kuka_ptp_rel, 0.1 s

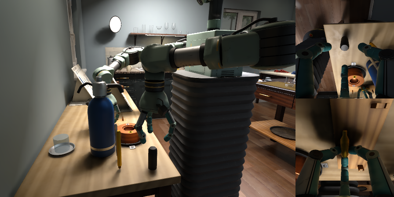R joints 85 9 -108 65 -107 88 -32, 554 -44 28, -12 0 -99, -50 -87 6, 18, tips 0 -17 146, 15 9 146, -14 8 146. L joints 93 64 -101 113 -122 98 47, 434 344 126, 0 0 -100, 88 47 0, 69, tips 0 42 146, 37 -21 147, -37 -21 146. Torso joints 434. Base. Camera 587 851 391, -24 -93 -26, -97 25 1

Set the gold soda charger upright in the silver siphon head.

R: PTP_REL {A1 1.10, A2 0.25, A3 0.15, A4 0.83, A5 0.30, A6 0.83, A7 0.05}
R: GRIP(2.9)
